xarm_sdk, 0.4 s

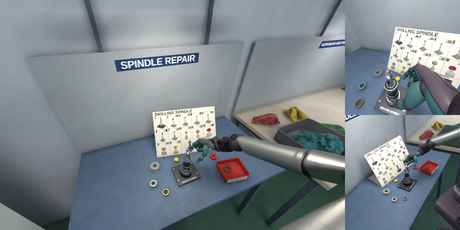R 510 81 165, -24 52 -82, 91 42 0, 39, tips 15 10 124, 15 84 125, 6 43 72, -10 40 62, -21 39 57. Base. Camera 30 160 765, 81 7 -58, 8 -100 0
arm.set_servo_cartesian([509.6, 80.8, 165.0, 179.9, -35.0, 114.8])
arm.set_gripper_position(345)
arm.move_thumb(15.0, 9.6, 124.4)
arm.move_index(14.6, 83.7, 125.4)
arm.move_middle(6.3, 43.4, 72.0)
arm.move_ring(-9.9, 40.5, 61.7)
arm.move_little(-21.5, 39.0, 56.8)
base.move(0.0, 0.0, 0.0)

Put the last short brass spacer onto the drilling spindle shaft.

arm.set_servo_cartesian([426.2, 71.1, 168.9, 179.9, -35.0, 120.2])
arm.set_gripper_position(340)
arm.move_thumb(14.6, 9.4, 124.4)
arm.move_index(14.6, 83.9, 125.4)
arm.move_middle(6.3, 43.7, 74.3)
arm.move_ring(-9.9, 40.4, 64.5)
arm.move_little(-20.7, 38.7, 59.2)
base.move(-0.1, 0.0, 0.0)
